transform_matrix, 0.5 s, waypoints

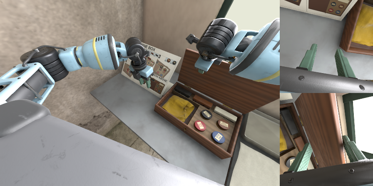R 636 -117 290, 64 -25 -73, 67 -27 69, 66. L 549 137 158, 12 -21 -97, -38 -91 15, 40. Base. Head 20 50. Camera 159 26 562, 60 22 -77, 34 -94 0
right matrix: 0.367 0.674 0.641 0.636 0.930 -0.267 -0.251 -0.117 0.002 0.688 -0.725 0.290; gripper: 0.066
left matrix: 0.916 -0.383 0.123 0.549 -0.353 -0.912 -0.207 0.137 0.192 0.146 -0.971 0.158; gripper: 0.040
base: 0.000 0.000 0.000
head: 0.349 0.873

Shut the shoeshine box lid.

right matrix: 0.363 0.590 0.721 0.543 0.932 -0.233 -0.279 -0.080 0.003 0.773 -0.634 0.238
left matrix: 0.916 -0.382 0.119 0.549 -0.354 -0.913 -0.205 0.137 0.187 0.146 -0.971 0.158
